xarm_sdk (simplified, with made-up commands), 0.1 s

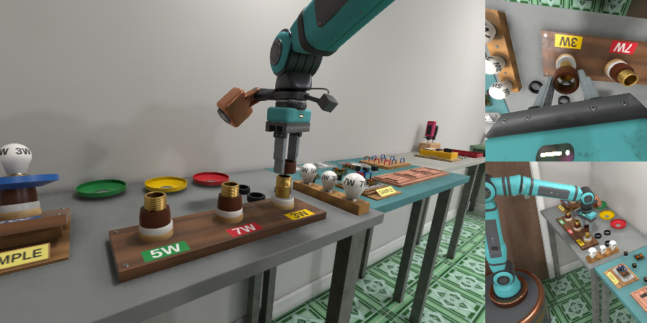R 619 -103 865, -1 0 -100, -38 92 0, 46. Camera 226 237 978, 84 -50 -21, -50 -87 5
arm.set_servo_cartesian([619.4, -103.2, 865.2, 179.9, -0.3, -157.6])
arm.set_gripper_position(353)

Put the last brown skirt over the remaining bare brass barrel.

arm.set_servo_cartesian([619.9, -103.4, 862.7, 179.8, -0.3, -157.6])
arm.set_gripper_position(312)
